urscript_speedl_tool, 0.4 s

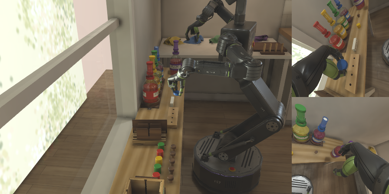R 321 492 1953, 1 100 -2, -78 2 62, 57, tips 15 11 125, 23 83 125, 6 83 126, -10 40 66, -22 40 59. L 154 644 1385, -4 100 6, 46 7 -88, 34, tips 15 -19 124, 24 -68 125, 6 -69 125, -10 -42 57, -22 -41 51. Base. Camera 825, -2 44 90, 100 4 0

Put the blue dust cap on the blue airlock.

speedl(in_tool([0.000, 0.001, 0.000, 0.00, 0.00, 0.00]), a=5) # right
rq_move(105) # right
set_thumb([0.000, 0.000, 0.000]) # right
set_index([0.000, 0.000, 0.000]) # right
set_middle([0.000, 0.000, 0.000]) # right
set_ring([0.000, 0.000, 0.000]) # right
set_little([0.000, 0.000, 0.000]) # right
speedl(in_tool([0.030, -0.077, -0.032, 0.02, 0.00, -0.03]), a=5) # left
rq_move(202) # left
set_thumb([0.000, 0.000, 0.000]) # left
set_index([0.000, 0.000, 0.000]) # left
set_middle([0.000, 0.000, 0.000]) # left
set_ring([-0.002, -0.003, -0.003]) # left
set_little([-0.001, -0.003, 0.000]) # left
set_base([0.000, 0.000, 0.000])
